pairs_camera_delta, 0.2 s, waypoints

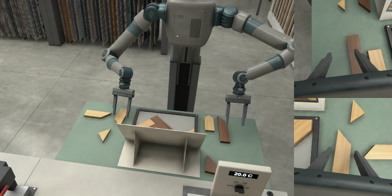R -164 102 1645, -14 97 18, -95 -19 24, 77. L 502 141 1512, -7 98 17, -99 -9 10, 76. Base. Camera 1953, 0 -79 -61

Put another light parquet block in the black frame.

R: position x=+0 y=+2 z=+1 rotation rx=+0.1 ry=+0.0 rz=+0.0 | L: position x=+0 y=+0 z=+0 | base forward=+0 left=+0 turn_left=+0.0
